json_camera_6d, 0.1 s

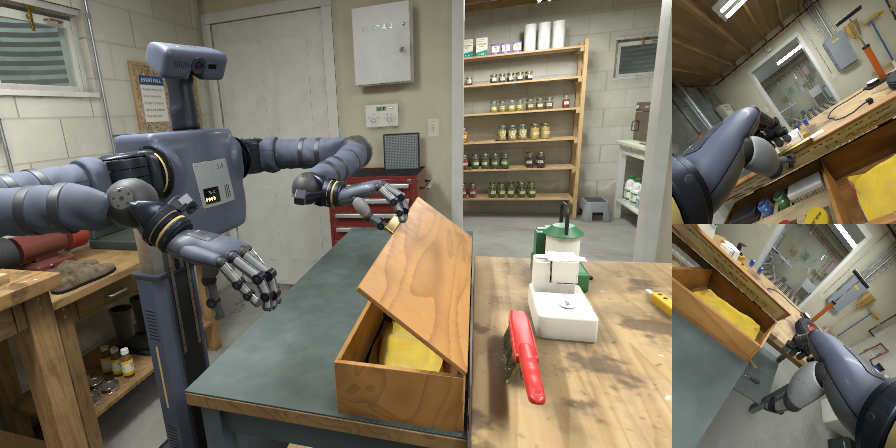R -135 120 626, 33 93 15, 92 -27 -29, 80, tips 15 -1 124, 21 94 126, 4 94 125, -12 95 121, -27 92 108. L 126 -4 890, 67 73 -12, -64 65 41, 18, tips 15 -29 124, 21 -63 126, 4 -63 125, -13 -64 122, -28 -65 109. Base. Camera 432, -7 -97 -25
{"right": {"position": [-0.135, 0.120, 0.626], "rotation": [0.234, -0.230, 0.945, 0.916, -0.273, -0.294], "gripper": 0.080, "thumb": [0.015, -0.001, 0.124], "index": [0.021, 0.094, 0.126], "middle": [0.004, 0.094, 0.125], "ring": [-0.012, 0.095, 0.121], "little": [-0.027, 0.092, 0.108]}, "left": {"position": [0.126, -0.004, 0.890], "rotation": [-0.377, 0.197, -0.905, -0.640, 0.651, 0.409], "gripper": 0.018, "thumb": [0.015, -0.029, 0.124], "index": [0.021, -0.063, 0.126], "middle": [0.004, -0.063, 0.125], "ring": [-0.013, -0.064, 0.122], "little": [-0.028, -0.065, 0.109]}, "base": [0.000, 0.000, 0.000]}

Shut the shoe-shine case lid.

{"right": {"position": [-0.135, 0.120, 0.626], "rotation": [0.234, -0.230, 0.945, 0.916, -0.273, -0.294], "gripper": 0.080, "thumb": [0.015, -0.001, 0.124], "index": [0.021, 0.094, 0.125], "middle": [0.004, 0.094, 0.125], "ring": [-0.012, 0.095, 0.122], "little": [-0.027, 0.095, 0.107]}, "left": {"position": [0.115, 0.009, 0.897], "rotation": [-0.395, 0.194, -0.898, -0.615, 0.670, 0.415], "gripper": 0.016, "thumb": [0.015, -0.032, 0.124], "index": [0.021, -0.063, 0.126], "middle": [0.004, -0.063, 0.125], "ring": [-0.013, -0.064, 0.122], "little": [-0.028, -0.065, 0.109]}, "base": [0.000, 0.000, 0.000]}
